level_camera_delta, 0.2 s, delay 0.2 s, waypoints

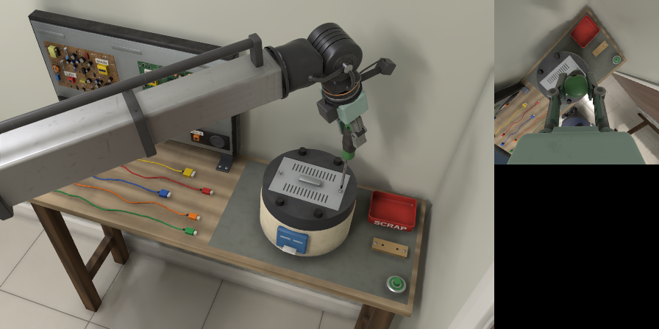R 203 665 699, 30 94 18, 50 0 -87, 32. Base. Camera 986, 0 73 68, 100 0 0

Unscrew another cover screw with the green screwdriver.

R500499500500571500468 B500500500
